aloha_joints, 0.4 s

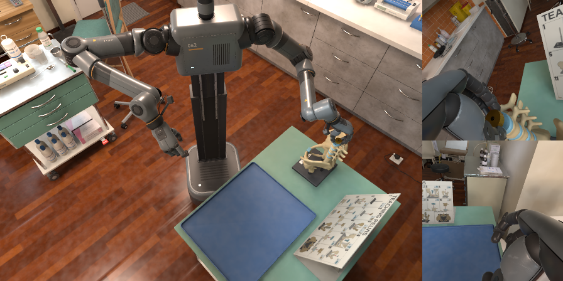R joints 44 96 -51 141 71 -38 69, 484 -145 474, -12 44 -89, 99 15 -6, 28, tips 17 16 108, 27 77 109, 6 43 74, -13 40 67. L joints -14 49 -1 112 9 -91 90, 422 538 297, 0 3 -100, -21 -98 -3, 22, tips 17 -27 124, 25 -66 125, 6 -65 125, -13 -40 66. Torso joints 912. Base. Camera 1100 -79 1389, -57 4 -82, 11 99 -3
[-0.239, 0.861, -0.020, 1.950, 0.154, -1.596, 1.576, 0.23, 0.017, -0.027, 0.124, 0.025, -0.066, 0.125, 0.006, -0.065, 0.125, -0.013, -0.040, 0.066, 0.764, 1.673, -0.885, 2.457, 1.247, -0.668, 1.211, 0.29, 0.017, 0.016, 0.108, 0.027, 0.077, 0.109, 0.006, 0.043, 0.074, -0.013, 0.040, 0.067, 0.912, 0.000, 0.000, 0.000]

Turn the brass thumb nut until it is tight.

[-0.538, 1.039, 0.125, 2.029, 0.412, -0.987, 1.043, 0.05, 0.018, -0.037, 0.121, 0.024, -0.057, 0.123, 0.006, -0.059, 0.123, -0.013, -0.040, 0.061, 0.767, 1.673, -0.883, 2.456, 1.253, -0.670, 1.209, 0.29, 0.017, 0.016, 0.107, 0.027, 0.077, 0.109, 0.006, 0.043, 0.074, -0.013, 0.040, 0.067, 0.911, 0.000, 0.000, 0.000]
